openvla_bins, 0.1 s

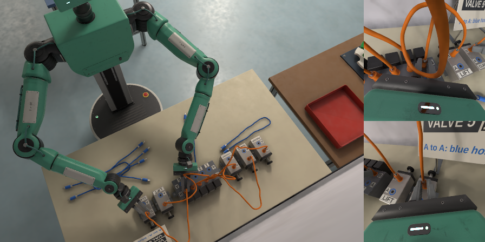R -165 415 1266, 68 68 27, -60 73 -34, 13. L 18 320 1309, 2 99 13, -100 2 -1, 13. Base. Camera 1389, -1 -42 -91

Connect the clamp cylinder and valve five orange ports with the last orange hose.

128 127 126 128 128 128 0 128 127 126 128 128 128 1 128 128 128
